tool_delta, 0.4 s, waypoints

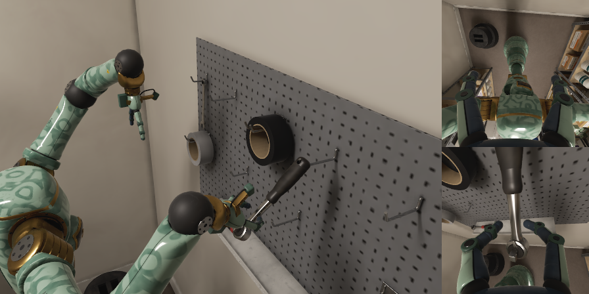R 63 420 524, 61 49 62, 57 28 -77, 24, tips 0 -20 96, 0 14 96. L -216 397 840, 0 100 0, 48 0 -88, 83, tips 0 50 96, 0 -49 97. Camera 1896, 0 47 88, 100 0 0

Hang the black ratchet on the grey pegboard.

R462495477466455497542t500482500i500523501 L501500500500500500500
